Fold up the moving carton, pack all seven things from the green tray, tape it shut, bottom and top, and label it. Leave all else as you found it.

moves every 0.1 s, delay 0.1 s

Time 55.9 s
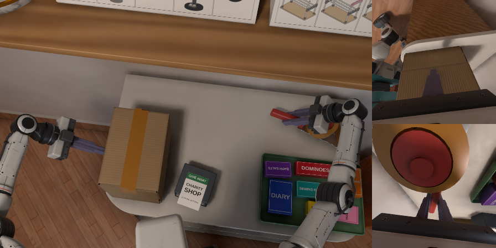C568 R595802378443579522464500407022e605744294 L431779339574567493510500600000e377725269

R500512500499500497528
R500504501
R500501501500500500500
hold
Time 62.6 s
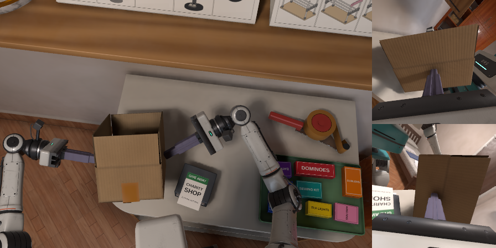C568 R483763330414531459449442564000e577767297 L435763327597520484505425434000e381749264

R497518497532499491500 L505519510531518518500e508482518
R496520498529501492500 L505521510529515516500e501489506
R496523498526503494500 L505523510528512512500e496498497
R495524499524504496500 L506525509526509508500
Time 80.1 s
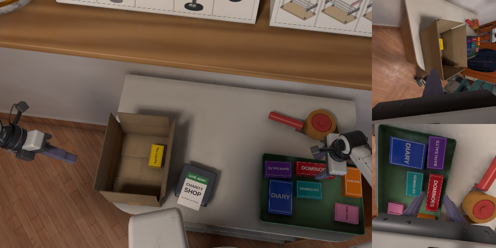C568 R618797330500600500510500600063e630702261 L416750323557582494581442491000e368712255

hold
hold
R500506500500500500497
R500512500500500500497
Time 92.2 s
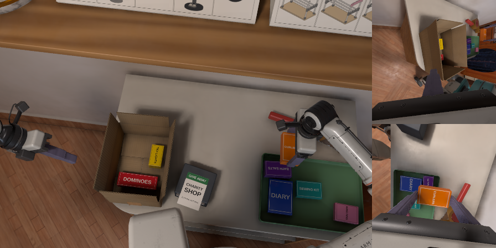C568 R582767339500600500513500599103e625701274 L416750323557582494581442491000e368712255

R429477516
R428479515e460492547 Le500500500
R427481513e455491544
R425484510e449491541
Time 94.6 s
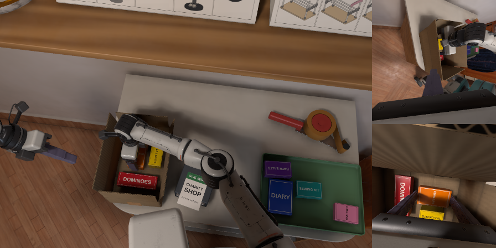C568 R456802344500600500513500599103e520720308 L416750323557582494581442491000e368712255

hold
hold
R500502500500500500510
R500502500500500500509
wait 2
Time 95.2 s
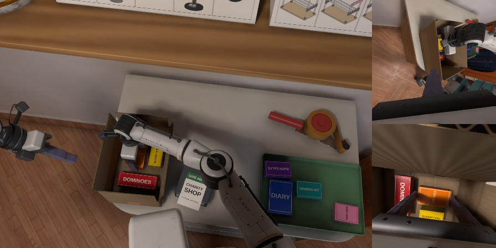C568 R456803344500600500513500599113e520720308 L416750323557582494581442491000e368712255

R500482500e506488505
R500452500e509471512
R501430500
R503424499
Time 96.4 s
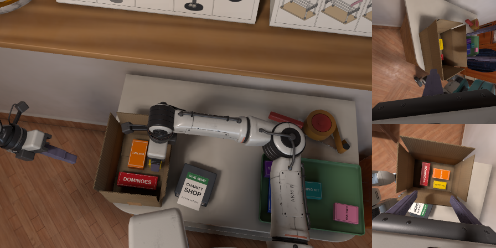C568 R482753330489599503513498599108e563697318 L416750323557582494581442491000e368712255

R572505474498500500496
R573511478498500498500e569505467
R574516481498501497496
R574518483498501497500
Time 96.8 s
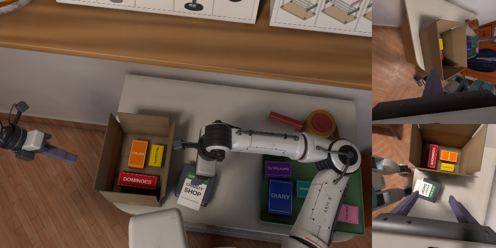C568 R512754319486599503513499599100e595700307 L416750323557582494581442491000e368712255

R574519484498500497496
R574520485499500497500
R574520485499501497496
R573519485499501497500
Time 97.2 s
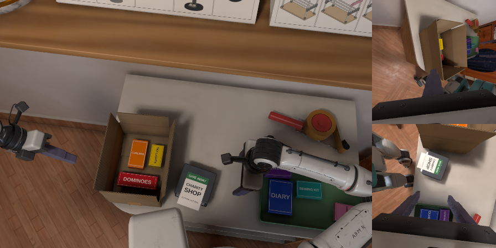C568 R544762312489599503514499599092e621702282 L416750323557582493581442491000e368712255

R573519485499501497496
R573519485499501496500
R573518485499501496496e507490437
R572518485e500492445
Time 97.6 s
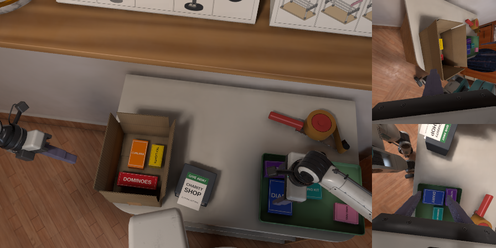C568 R576770305492600501516500599084e632698249 L416750323557582494581442491000e368712255

R572518486500500497496e497491452
R573518485500501497500e495492461
R573518485499501497496
R573519485499500497500
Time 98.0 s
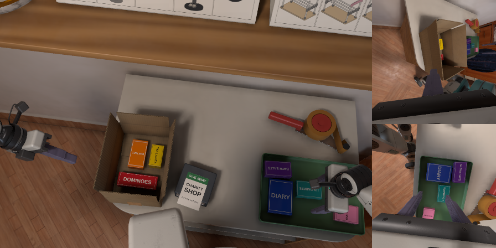C568 R607778299496600501517500599076e631695227 L416750323557582494581442491000e368712255

R572521486500500496500
R554530490500501497500e500503499
R530540494e503508511
R513532499
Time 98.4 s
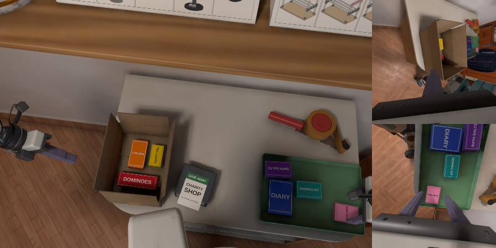C568 R636788292499600500518500598072e630693223 L416750323557582494581442491000e368712255

R505516501
R501505500
hold
hold
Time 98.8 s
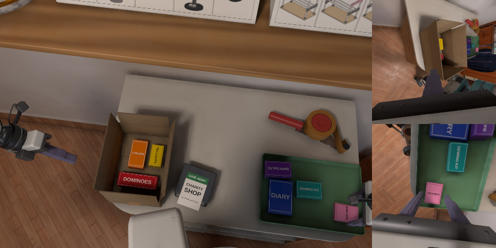C568 R640797292499600500518500598072e631695226 L416750323557582494581442491000e368712255

hold
R500511500
R500522499
R500524499
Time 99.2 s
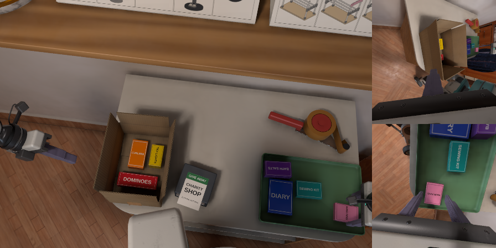C568 R640801292500600500518500598072e631695227 L416750323557582494581442491000e368712255

R500519500500500499496
R500511500
hold
R500500500500500500496
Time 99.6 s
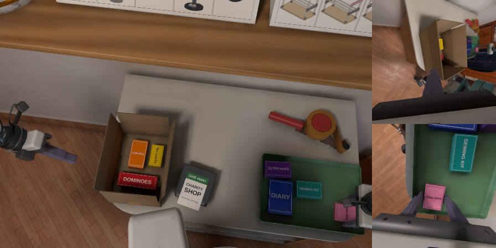C568 R640807291500600500518500598068e631696231 L416750323557582494581442491000e368712255

hold
R500500500500500500496
hold
R500500500500500500496
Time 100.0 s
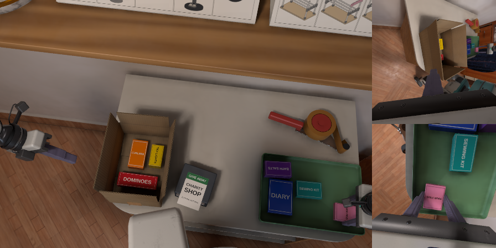C568 R640807291500600500518500598060e631696231 L416750323557582494581442491000e368712255

hold
R500500500500500500496
R499497500
R497478501
R491460503500500500506e496495478
R469458508e497496484
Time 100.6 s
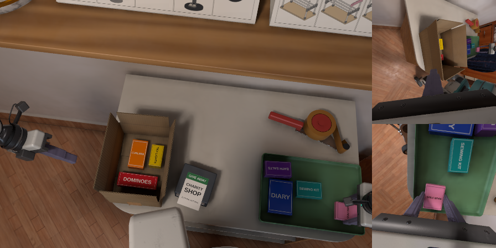C568 R639801292501600500518500598059e631695229 L416750323557582494581442491000e368712255

R445465515e500499499
R432472520499499501500e503502514
R428477521e504505527
R427479520500499501500e504508536
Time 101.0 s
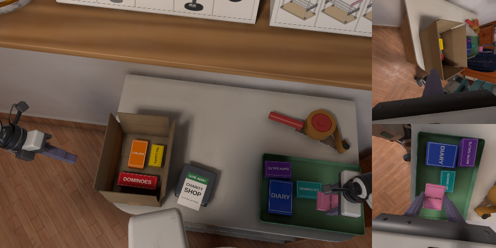C568 R615787299501600500517500598059e631695228 L416750323557582494581442491000e368712255

R427480520e503510544
R428479521e499512556
R428479520
R427479520500499501500
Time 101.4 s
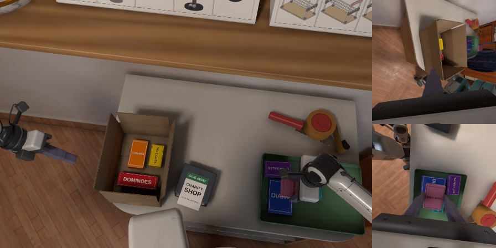C568 R584777308501600500517500599059e632699247 L416750323557582494581442491000e368712255

R427479520
R428479521
R428479521e457500572
R427479520500499500500e447494568
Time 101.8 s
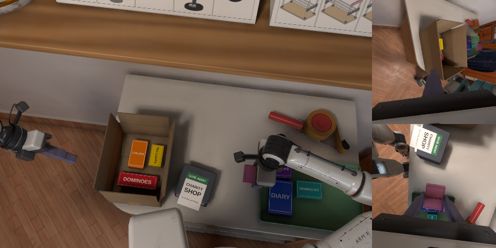C568 R552768317500600500516500599059e622703280 L416750323557582494581443491000e368712255

R427479520
R426480521500499501500
R426481521
R426484521501499501500
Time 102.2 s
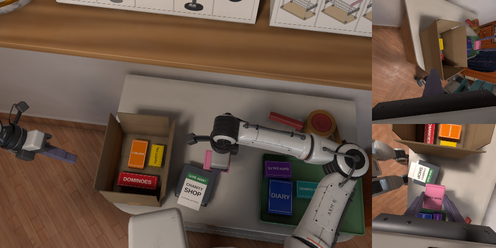C568 R520759326501600499515501599059e596700307 L416750323557582494581443491000e368712255

R425486521e428490524
R425490521e426490516
R426493521501499501500e427490507
R428498521
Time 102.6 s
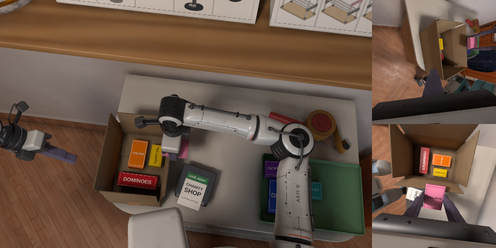C568 R488753335501600499514501599059e564696318 L416750323557582494581443491000e368711255

R431503521
R441521518
R455544514
R474560510
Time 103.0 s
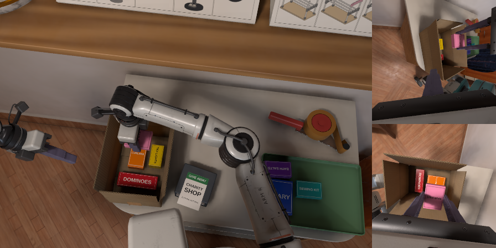C568 R460759342501600499514501599059e531696315 L416750323557582494581442491000e368712255

R491567505e490531495
R500570503
R501569502501499501500
R501552501
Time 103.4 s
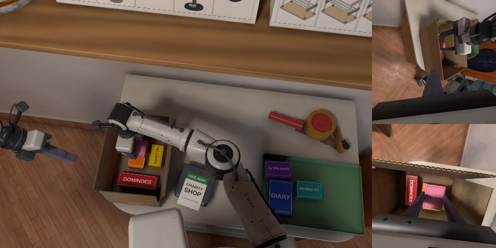C568 R456787344501600499514501599059e523709311 L416750323557582494581442491000e368712255

R501529501
R500513501
R500506500
R501503500
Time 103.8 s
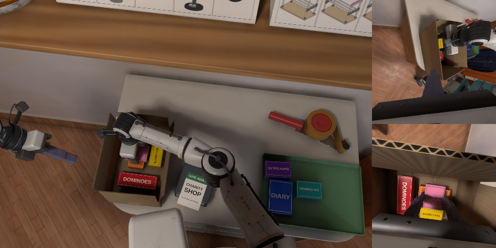C568 R456799344500600500513500599059e521718309 L416750323557582494581442491000e368712255

hold
R501503500
hold
R501503500500500500510
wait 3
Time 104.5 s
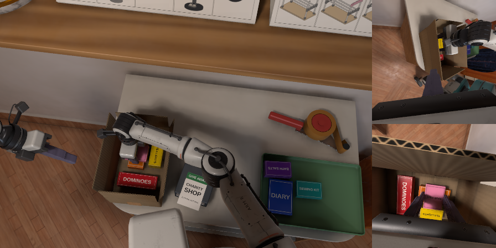C568 R456799344500600500513500599059e521718309 L416750323557582494581442491000e368712255

R500499500
R501474500
R500443501e508468511
R500426501
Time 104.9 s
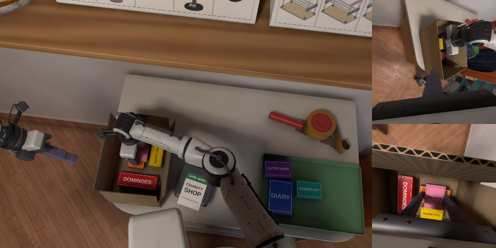C568 R456796344500600500513500599069e522716310 L416750323557582494581442491000e368712255

R502425499
R516432500
R535442501499500500503
R555463502e556482515
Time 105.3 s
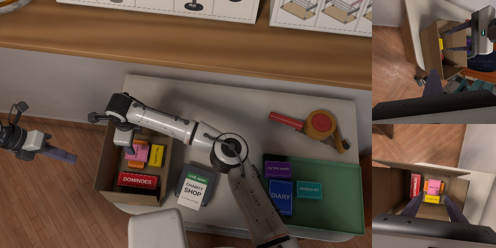C568 R459764344500600501513499599069e528700314 L416750323557582494581442491000e368712255

R569486502e570492512
R575502500
R576508496
R576512492499499499500
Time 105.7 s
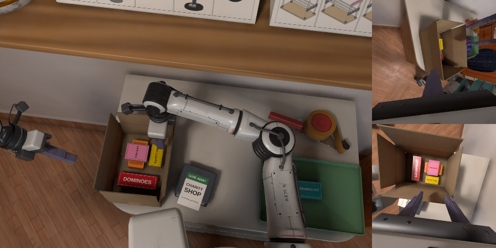C568 R486755345499600501513499599072e556696319 L416750323557582494581442491000e368712255

R575515489e570509483
R574518485e568508476
R573520482e564508469
R572521481499499499500
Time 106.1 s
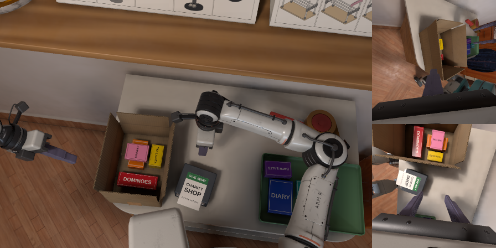C568 R518760340499600501512499599072e588700311 L416750323557582494581442491000e368712255

R572522480
R571521479
R571520480
R570520480
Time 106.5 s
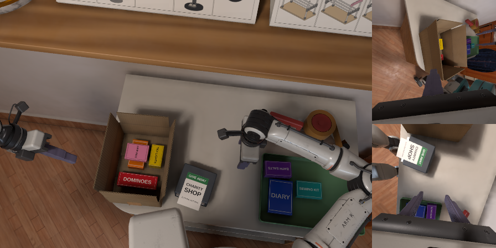C568 R549769332499600501511499599072e613703292 L416750323557582494581442491000e368712255

R570520480499499499500
R570519480
R570519480
R571520481
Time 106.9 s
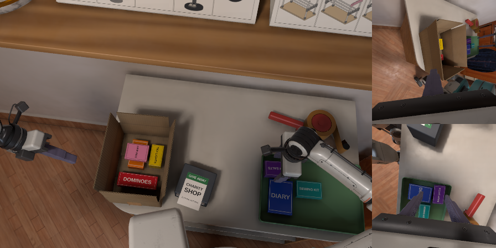C568 R580777323500600500510500599072e628702266 L416750323557582494581442491000e368712255

R569522481500499500500
R550531483
R525540486
R509533492
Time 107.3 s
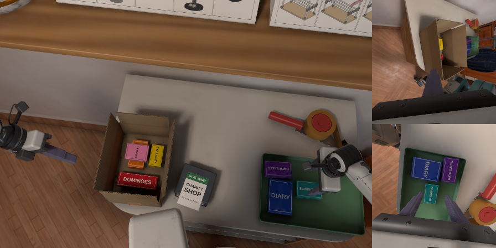C568 R607788314499600500510500600072e632698247 L416750323557582494581442491000e368712255

R502516497
R500504499
R500501500
hold
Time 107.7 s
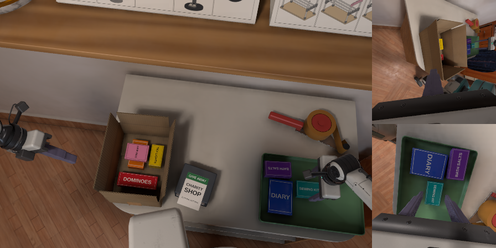C568 R610797312500600500509500600072e632698248 L416750323557582494581442491000e368712255

R500500500
hold
R500506500
R500515500
R500522500
